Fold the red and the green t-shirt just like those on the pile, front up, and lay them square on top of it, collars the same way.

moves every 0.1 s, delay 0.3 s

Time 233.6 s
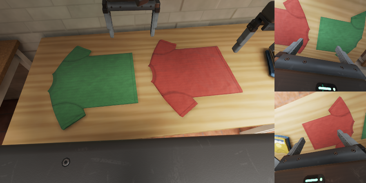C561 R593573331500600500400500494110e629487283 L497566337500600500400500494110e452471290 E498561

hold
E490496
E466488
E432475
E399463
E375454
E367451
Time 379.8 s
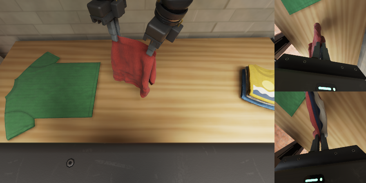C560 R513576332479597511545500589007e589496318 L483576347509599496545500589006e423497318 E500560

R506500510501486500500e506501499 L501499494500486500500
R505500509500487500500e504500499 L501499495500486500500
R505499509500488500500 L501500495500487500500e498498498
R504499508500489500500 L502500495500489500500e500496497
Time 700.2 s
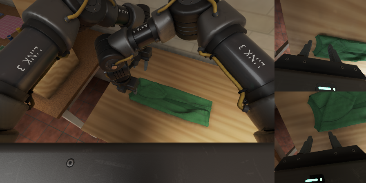C560 R492640333514598515593493463054e534541329 L505639369504599489593493463054e468538328 E500560

Re501509500 Le498508500
hold
hold
hold
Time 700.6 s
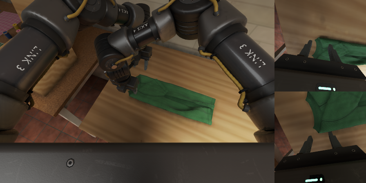C560 R492638332514598515593493463054e534540329 L504638369504599489593493463054e467537328 E500560

hold
hold
R500502500 L500503499
R500505500 L500505498
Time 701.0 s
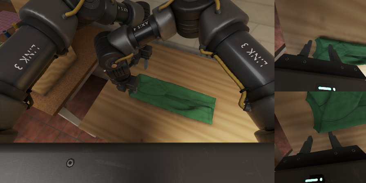C560 R492638333514598515593493463054e534540330 L505638369504599489593493463054e467537329 E500560

R501509501 L500509496e499510501
R501512502501500499497 L501513496e498515502
R501515503501500499497 L501517495499500500500e499519502
R501516502 L500518495e499520501
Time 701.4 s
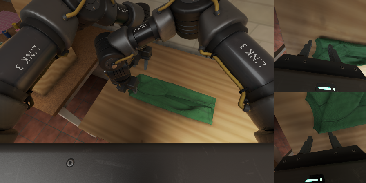C560 R492640333514598515593493463054e534542330 L505639369503599489593493464054e467539329 E500560

R502516502 L500516495e499516501
R502514501501499499500 L501515495500501500500e499517500
R501513501 L501513496499501500500e502515500
R500512500501500499500 L500512498
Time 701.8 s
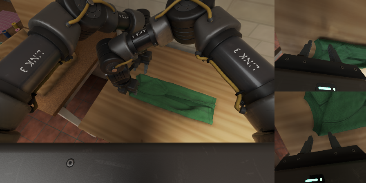C560 R493646334515598516592492463051e533546329 L505646367504599488593492464054e467546329 E500560

R500510501 L500511499
R500509500501500500500 L500509499
R500507500 L500507500e501511499
R500506499 L500505500e501511500
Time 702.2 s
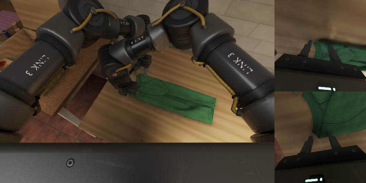C560 R493650334516597517592491463051e531549329 L505651366503599487593492463054e467551329 E500560

R500503500500500501500 L500504500
R500502500
hold
hold
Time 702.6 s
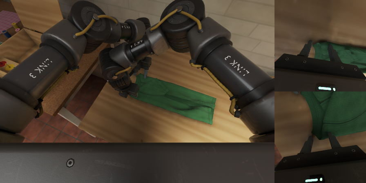C560 R493653334515597518593492463051e531551329 L505653366503599487593492463054e468554329 E500560

R500502500 L500502500
R501502500500500500494 L500502500500500500495
L501502500
R503502499500500499500 L502502499499500499500
R504502499 L504502498499500499495
R504502499499500498495 L505502498
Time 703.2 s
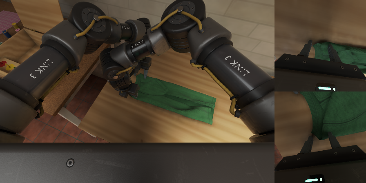C560 R493653334515597518593493463051e532551329 L505653366503599488593492463053e468555329 E500560

R505502499 L505502498499500498495
R505502499499500498495 L505502498e498506500
R505502498499500498500 L505502498499500498495
R505502499499500498495 L506502497499500498500
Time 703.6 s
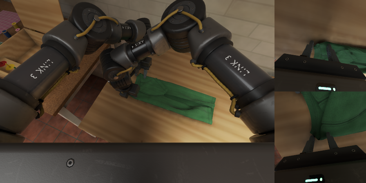C560 R494653334516597518593491463041e532551329 L506653365504599487593492463041e468555329 E500560

R505502498499500498500 L505502498499501497495
R505502499499500497495 L505502497498501497500
R505502499498500497500 L505502498498500497495
R505502499498500496495 L505503498498500496500
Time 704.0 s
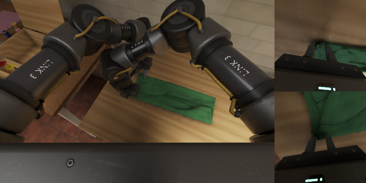C560 R495653333518597517592489463032e532551329 L507653365506599486592489463031e468556329 E500560

R506502498498500496500 L505502498498500495495
R505502498498500495495 L506503497498500495500
R506502498498500495500 L506503497498500495495
R505502499498500496495 L506503497498501495500
